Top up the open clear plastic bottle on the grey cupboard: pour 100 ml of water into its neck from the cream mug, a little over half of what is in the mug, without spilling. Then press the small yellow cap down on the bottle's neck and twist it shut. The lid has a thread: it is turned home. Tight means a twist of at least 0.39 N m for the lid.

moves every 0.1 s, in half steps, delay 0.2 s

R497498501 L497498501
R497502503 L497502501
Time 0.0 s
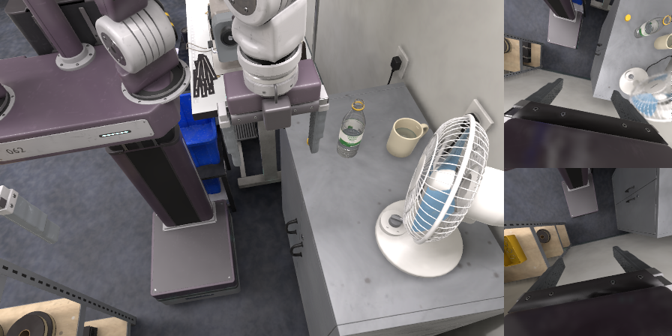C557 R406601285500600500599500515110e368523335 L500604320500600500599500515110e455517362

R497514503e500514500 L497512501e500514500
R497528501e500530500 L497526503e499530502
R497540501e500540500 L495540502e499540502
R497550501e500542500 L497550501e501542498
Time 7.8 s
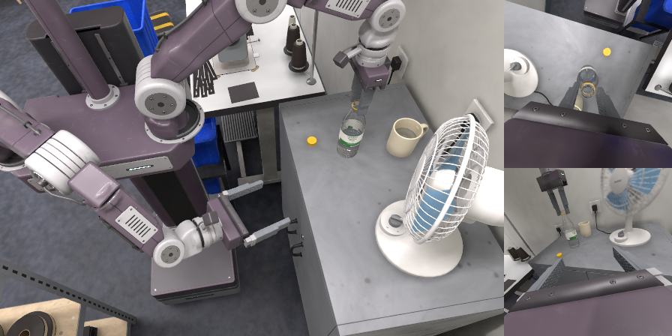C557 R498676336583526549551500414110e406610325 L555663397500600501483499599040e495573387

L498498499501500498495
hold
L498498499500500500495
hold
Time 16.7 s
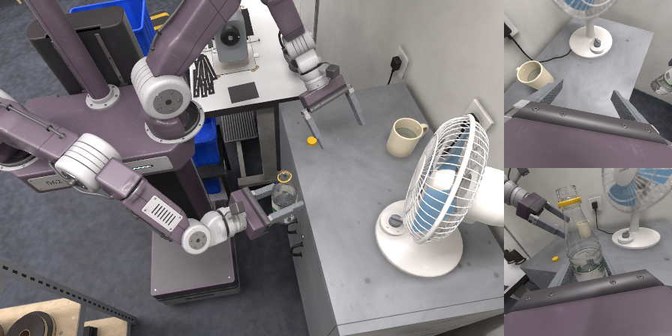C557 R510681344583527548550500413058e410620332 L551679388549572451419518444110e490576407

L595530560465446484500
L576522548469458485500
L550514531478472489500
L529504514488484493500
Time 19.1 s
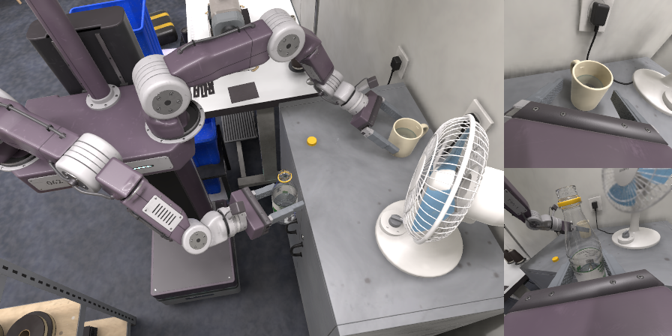C557 R510681344583527548550500413058e410620332 L595699396578550463458500409110e505616405

L509504495
L501500498501500498500
hold
hold
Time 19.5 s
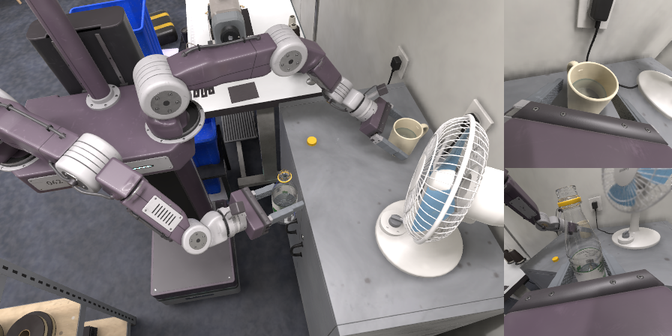C557 R510681344583527548550500413058e410620332 L599702394578550463458500409110e506620404

hold
hold
L496496500
hold
hold
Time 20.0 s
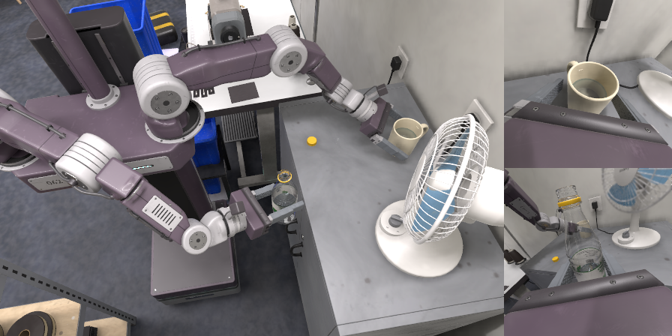C557 R510681344583527548550500413058e410620332 L599702394579550463458500409110e506620404

hold
L498498499500500500460
L498498499500500500460
L496498499500500500460
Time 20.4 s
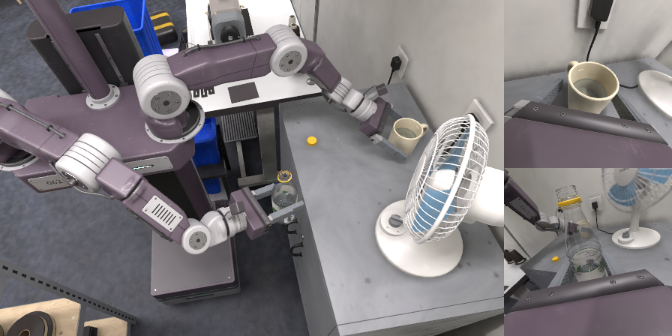C557 R510681344583527548550500413058e410620332 L599702394579550463458500409110e506620404

L496498499500500500460
L496496499500500500460
L496496499500500500490
L496492499500500500490
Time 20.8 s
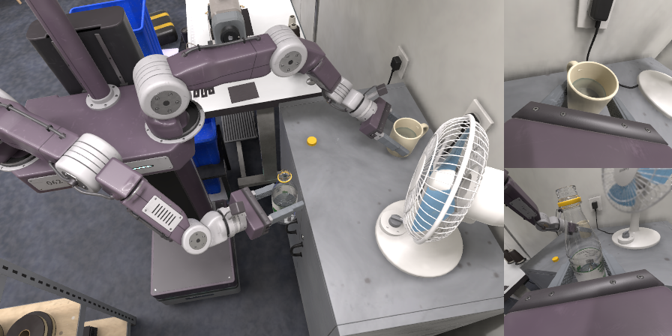C557 R510681344583527548550500413058e410620332 L599702394579550463458500409078e506620404

L496484499500500500490
L492468499501502498500
R496496500 L483452495501506496500
L464446492500514494500
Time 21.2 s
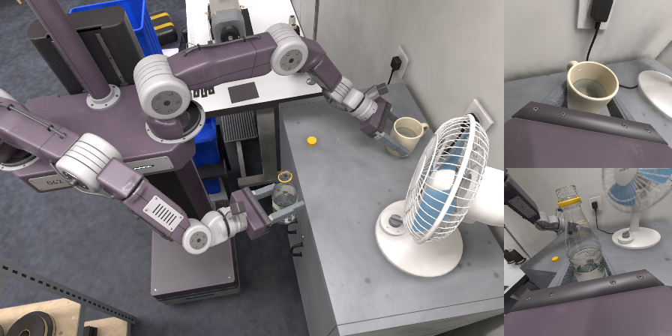C557 R510681344583527548550500413058e410620332 L599701394578550463458500409078e506619404

R497494501499502502500 L447452487499524491500
R499494502499502504500 L433464484500530489500
R499494504500502506500 L428476482503534488500
R501494503499502508500 L428480475503534486500
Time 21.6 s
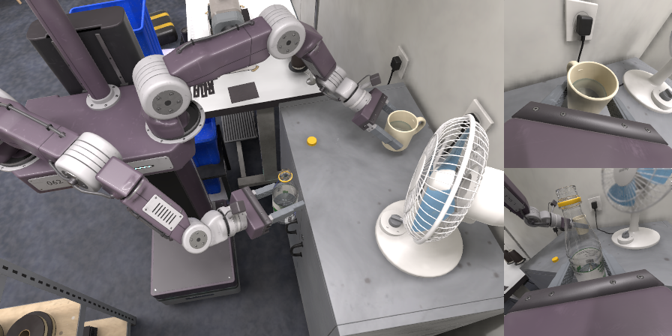C557 R511681344583528548549501413058e411619332 L589691392575546452445504417078e503608408

R503496503499504508500 L430476470504534484500
R502496505499504508500 L433470462504532484500
R502496505500504511500 L434464454505532483500
R502498505499504513500 L437460447507530481500
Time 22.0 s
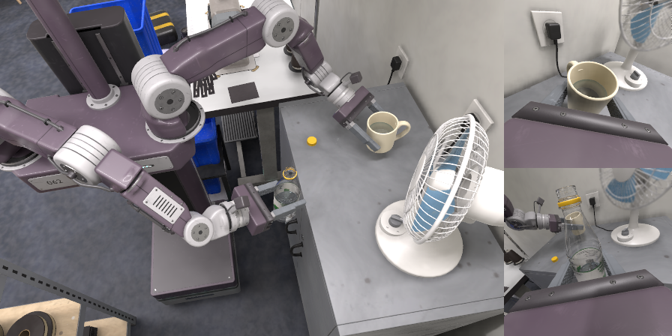C557 R512680345583533545547503412058e411615334 L575687386566541437427513432078e500604413

R502502505499504513500 L439456443507530481500
R502502505497504512500 L440454439507530481500
R502502505498504510500 L441452438508530480500
R502502505499504508500 L441448433510530480500
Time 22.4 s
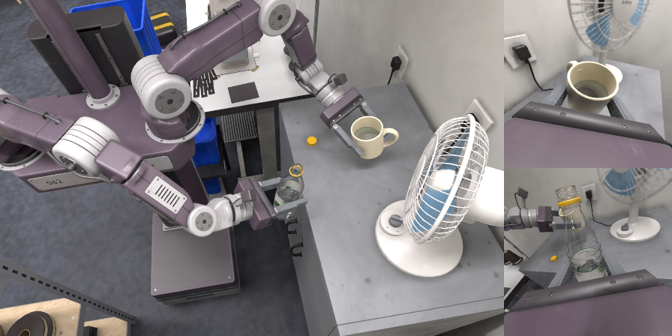C557 R513681346580541543545507411058e412613335 L564680377558537427418525448078e499598412

R500502504500502506500 L441446431510528480500
R500500504500502506500 L442446429511528478500
R499500504500502506500 L443444427513526479500
R497500501 L447444429513524479500
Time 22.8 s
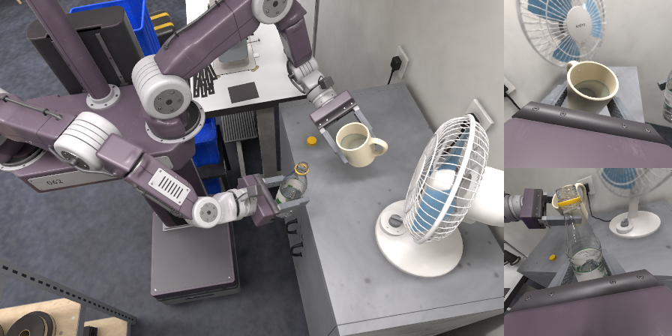C557 R514682347578546541542509410058e413612338 L551668361546535419415543470078e496585406

R496500500499500502500 L448446432512524481500
L454452438511522483500
L460458449509516484500
L470468462507512488500
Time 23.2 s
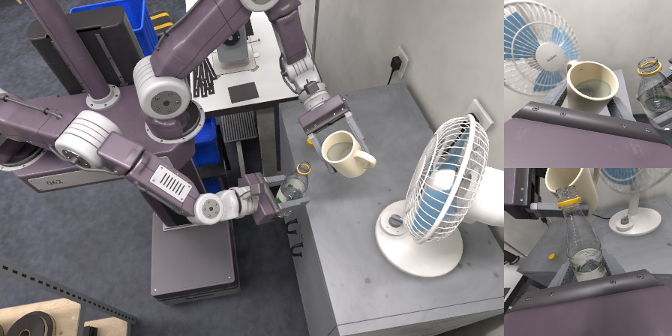C557 R514683348578548541542509410058e413612338 L541658347538538416418556488078e492572397

L480478475505508493500
L488486487501504496500
hold
hold
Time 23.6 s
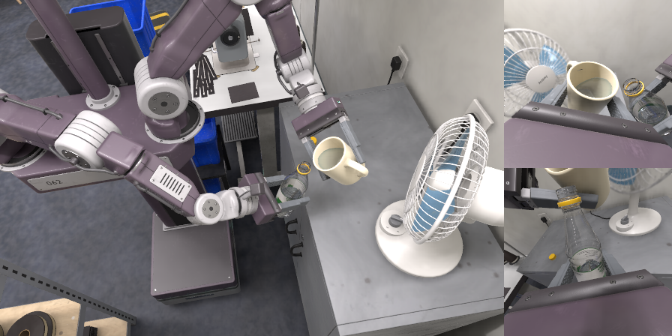C557 R514682348578548541542509410058e413612338 L536654341535539415421561495078e488568392

L496496500
hold
hold
hold
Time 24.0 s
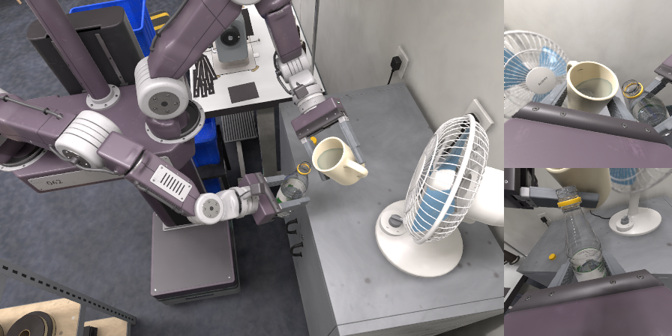C557 R515683348578548541542509410058e413612338 L536653341535539415421561495078e488567392

hold
hold
hold
hold
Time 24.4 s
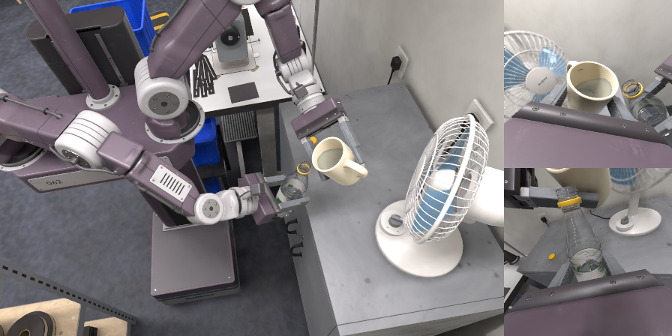C557 R514683348578548541542509410058e413612338 L536653341535539415421561495078e488567392

hold
hold
L492490499500502494500
L486484498501502487500
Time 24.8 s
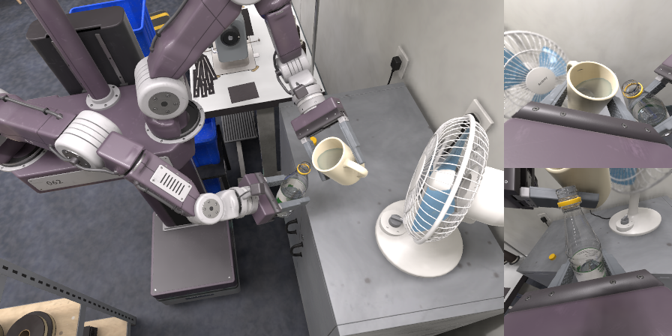C557 R514683348578548541542509410058e413612338 L536653341535539415421561495078e488567392

L487480499501502477500
L490476498501502466500
L494476500500500461500
L496480500502500464500
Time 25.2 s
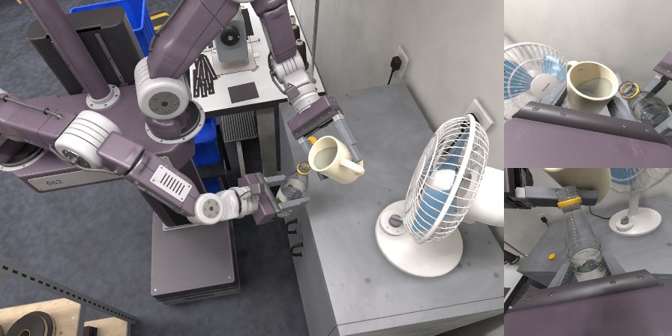C557 R514682348578548541542509410058e413612338 L535651341539535415430571497078e487566392

L497486501501500477500
hold
hold
L496496499501500498500
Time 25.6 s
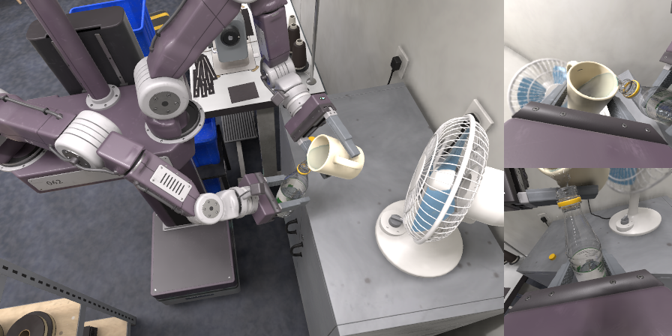C557 R515683348578548541542509410058e413612338 L535648341546526415446584497078e488568394

L496494499500500496500
L496494500500500496500
L496494500500500496500
hold
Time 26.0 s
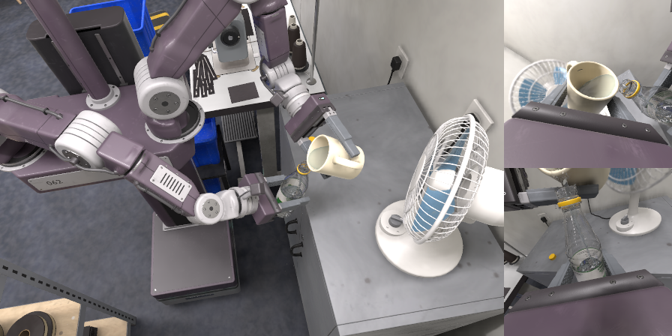C557 R514683348578548541542509410058e413612338 L534647340546526415448585497078e488568394

L496496500500500496500
L496494500
L497494501500500496500
L496494500
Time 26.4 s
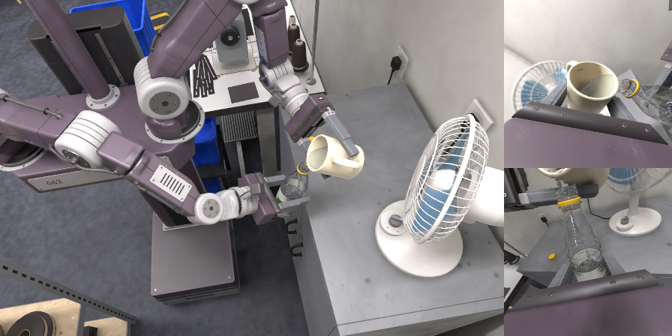C557 R514683348578548541542509410058e413612338 L534647341547524415450587497078e488568394

L496494500500500496500
L496494500500500494500
hold
L496496499501500496500
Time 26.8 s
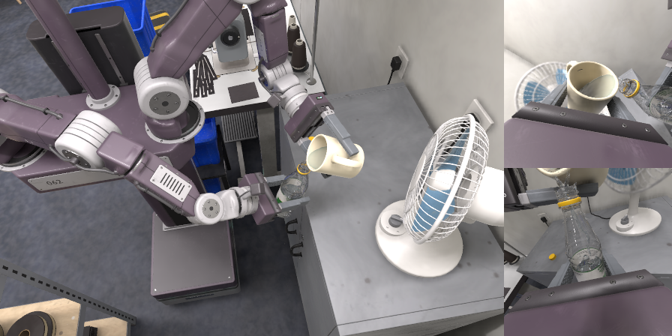C557 R514683348578548541542509410058e413612338 L534647341548523415453588497078e489568394

L496494499500500496500
L496494500500500496500
L496494500500500496500
L497494501500500496500
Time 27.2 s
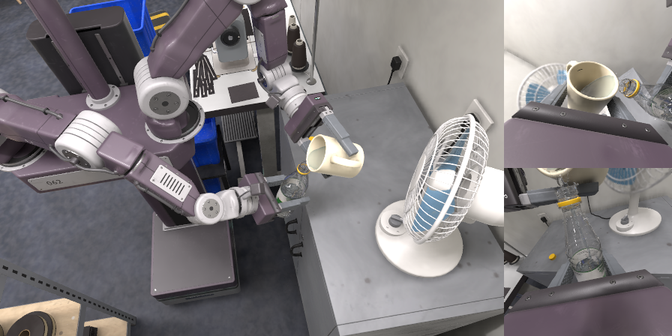C557 R514683348578548541542509410058e413612338 L534646341549522415455590498078e489569394

L497494501500500496500
L496494500500500496500
L496494500500500496500
L496494500500500496500
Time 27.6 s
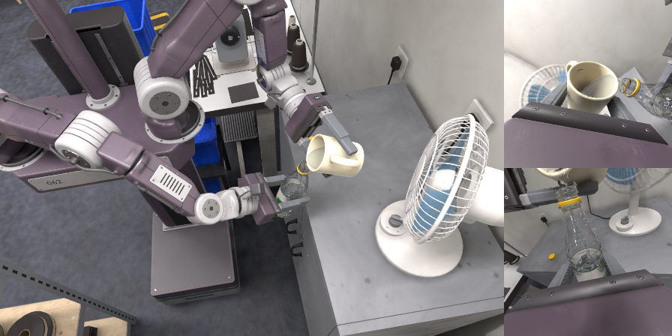C557 R514683348578548541542509410058e413612338 L534646341549521415458591498078e489569395

L496494500500500494500
hold
L496494499500500496500
L496494499500500496500
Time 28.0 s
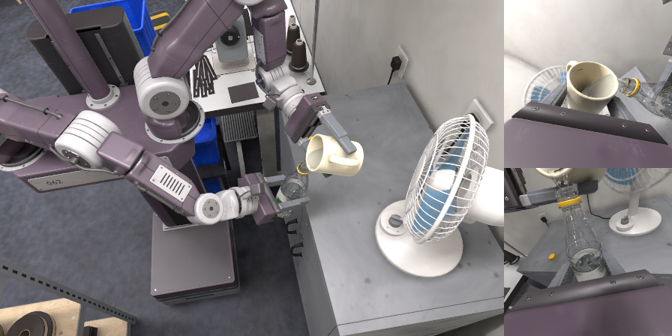C557 R514683348578548541542509410058e413612338 L534645341550519415461592498078e489569395

L496494500500500496500
L496494500500500494500
L496494500
L496494500500500496500
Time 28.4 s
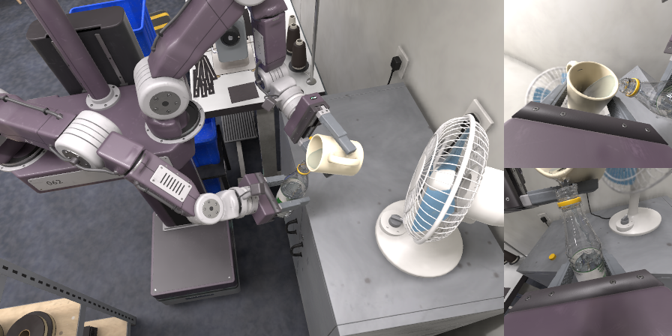C557 R514683348578548541542509410058e413612338 L534645341551517415464593498078e490570395

L496492500500500494500
hold
L496494499500500496500
L496494499500502494500
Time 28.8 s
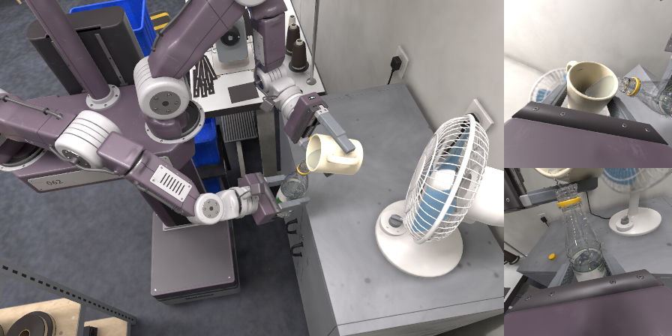C557 R514683348578548541542509410058e413612338 L534644341551516416467594498078e490570395

L496494500
hold
L498504499499498513500
L500512500498498527500
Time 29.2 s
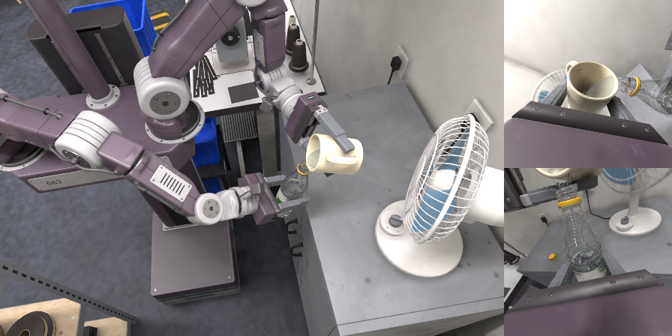C557 R515683348578548541542509410058e413612338 L534644341551515415470595499078e490570396

L502514501498500536500
L504516506498500538500
L521532528491494533500
L539548554484488530500
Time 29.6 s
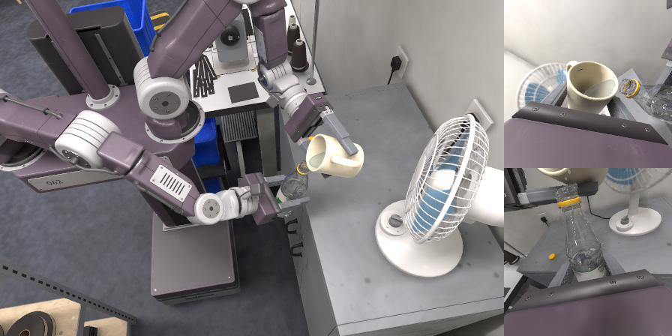C557 R514683348578548541542509410058e413612338 L534647341546526415447585497078e488568394

R498498499501500498500 L546558568480484529500
R498498499500500496500 L548560569482482529500
R494498493500500489500 L547558566483482527500
R492498488502500486500 L546556564484480528500
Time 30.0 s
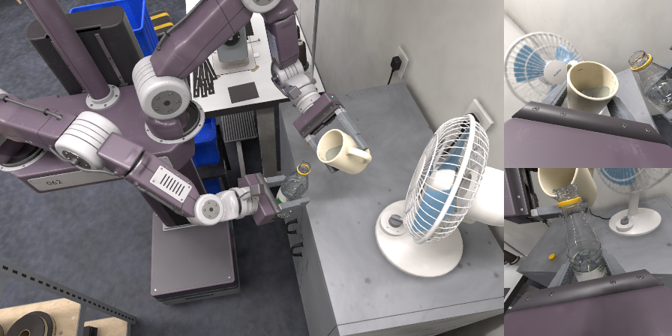C557 R515683347578547541542509410058e413612338 L544660354548525416430569481078e495581404

R491498484501502481500 L546554562484478528500
R491498484503502477500 L547554560487478527500
R493496484502500479500 L549552561487476527500
R494496487500500483500 L550550559487474527500
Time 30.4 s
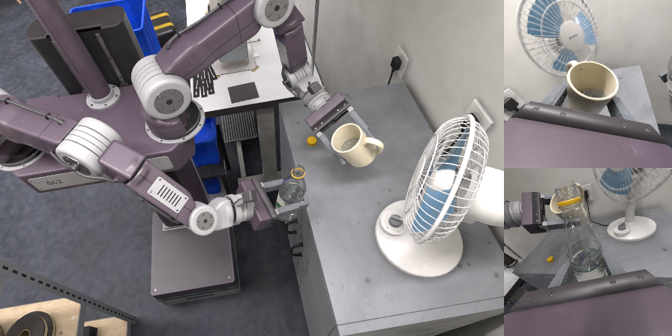C557 R514683345584537540541505409058e412615336 L553671365553526419422552465078e498591409

R495494491501502487500 L550546559488474525500
R496496494501502492500 L551544555490474526500
L553540551491472527500
L554536548492470525500
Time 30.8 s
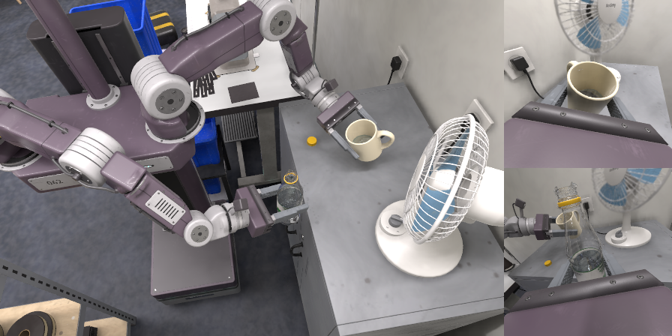C557 R514682342588527540541500409058e411620334 L566684379562531428421529446078e499605414

L558530543494468521500
L562524538494468521500
L568514529494466519500
L570506524495464517500
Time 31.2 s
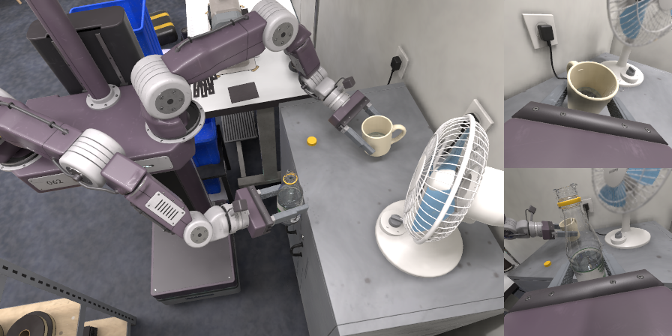C557 R514682342588526540541500409058e411620334 L579692389570539440431512428078e501611413

L573506516498464516500
L570508513498466514500
L553520508501474509500
L530532506500484504500
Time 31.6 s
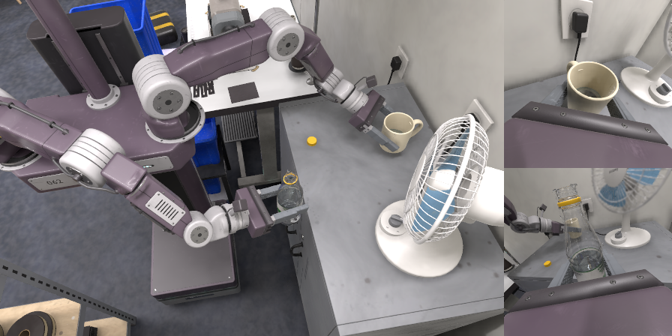C557 R514683342588527540541500409058e411620334 L595695393577547457451501413078e505613406

R496496500 L512530503499492502500
L502518501
L496506499
hold
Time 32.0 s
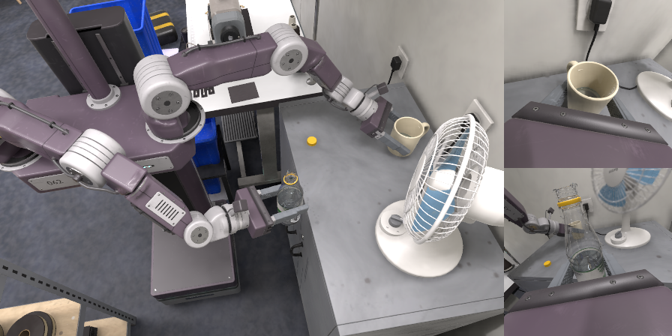C557 R514683342588527540541500409058e411620334 L599702394579549463457500410078e506620404

hold
hold
L497498497500500500532
hold
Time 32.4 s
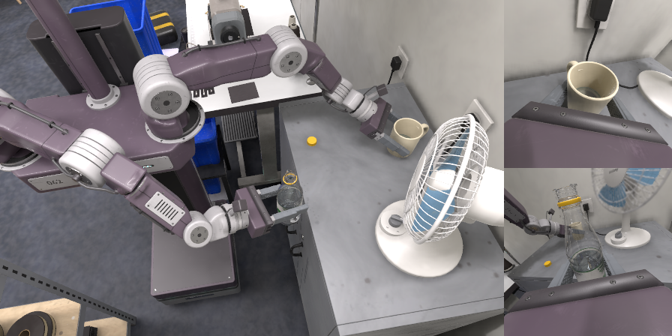C557 R514682342588526540541500409058e411620334 L599702394579549463457500410078e506620404

hold
L496498499
hold
hold
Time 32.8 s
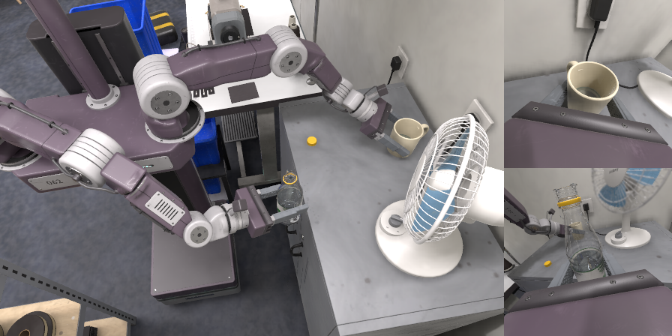C557 R514682342588526540541500409058e411620334 L599702394579549463457500410078e506620404

hold
hold
L496496500
L488490504
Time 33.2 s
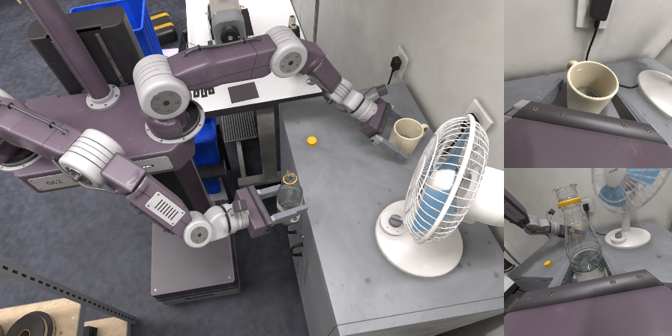C557 R514682342588526540541500409058e411620334 L599702394579549463457500410110e506620404

L474482511
L453468520
L433460527502502501500
L417464525503506510500
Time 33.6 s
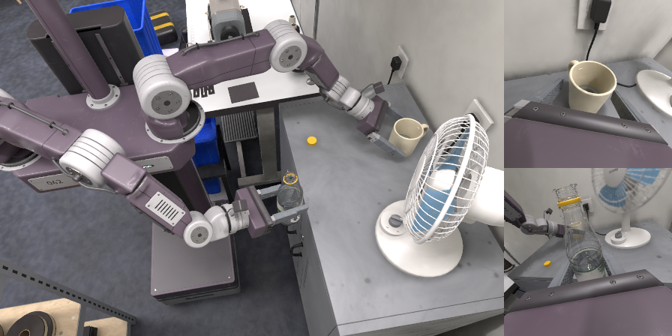C557 R514683342588526540541500409058e411620334 L594699397579549463458500409110e505614406

L405474518503510519500
L395488510504514527500
L384498503505520536500
L373504499506526543500
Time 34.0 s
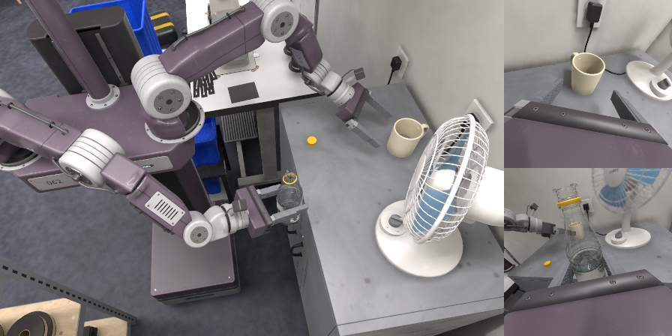C557 R514682342588526540541500409058e411620334 L575694401570559460452498412110e499598412

L365508498510530549500
L364508499518532551500
L370508506529532551500
L392504511542530547500
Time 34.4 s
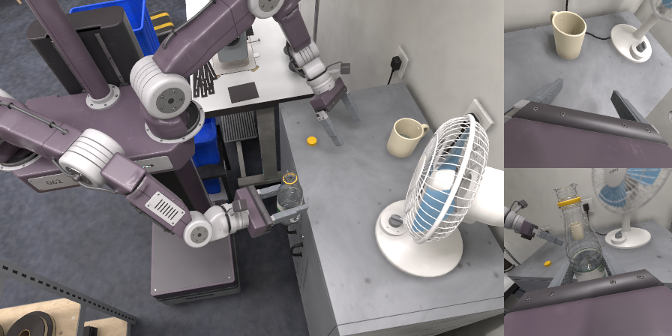C557 R514682342588526540541500409058e411620334 L551695401544578455440487421110e494589414

L419500515551528540500
L448498518553526530500
L470496516550522520500
L487494512538514513500
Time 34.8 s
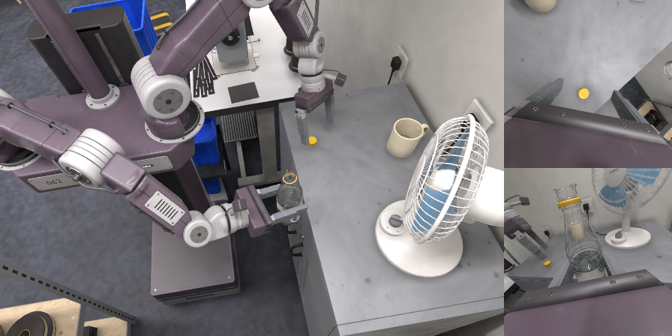C557 R514682342588526540541500409058e411620334 L530696404507598481427492432110e492576402

L496494509525508508500
hold
L499498502504502501500
hold
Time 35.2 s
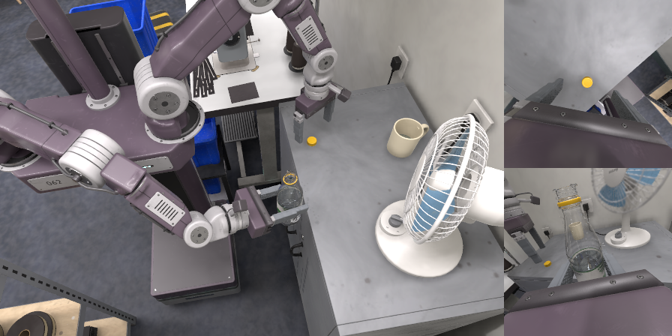C557 R514682342588526540541500409058e411620334 L529695406500600500423500436110e493574395

hold
L496506499501500498460
L496516500501500498460
L497532501500500500460
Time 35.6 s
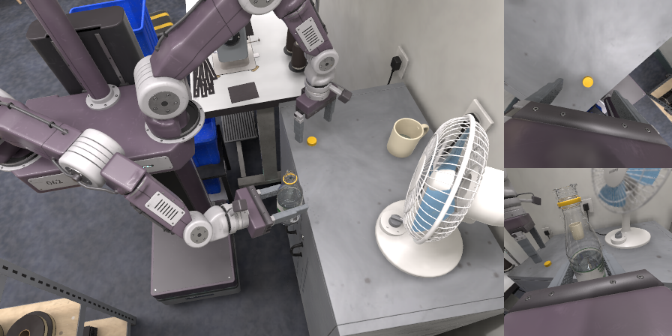C557 R514682342588526540541500409058e411620334 L529696406500600500423500437108e494575395

L497546501500500500483
L498550499
L498544499
L498532499
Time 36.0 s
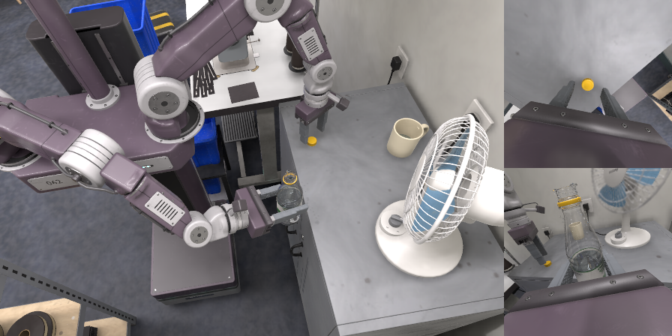C557 R514682342588527540541500409058e411620334 L528705406500600500423500437060e498581396

L497520501
L497510501
hold
hold
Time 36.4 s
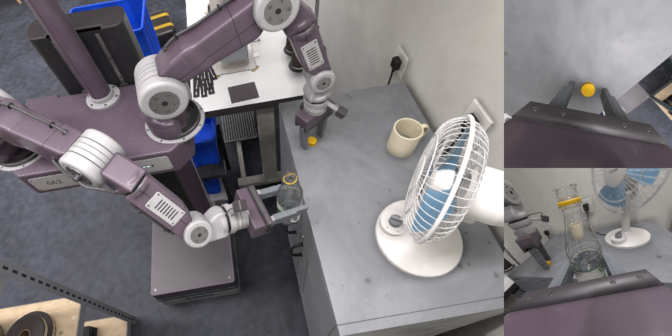C557 R514682342588526540541500409058e411620334 L529710406500600500423500437060e500585397

hold
L498498499501500498460
L498498499501500498460
L498496499500500500460
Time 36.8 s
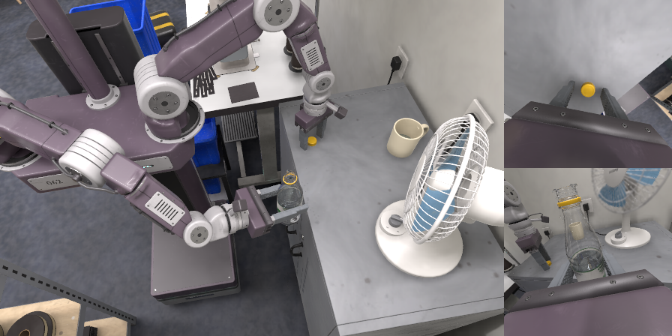C557 R514682342588526540541500409058e411620334 L528710406500600500423501437060e500585397

L498496499500500500460
L498498499500500500490
L496498499500500500490
L498490499500500500490
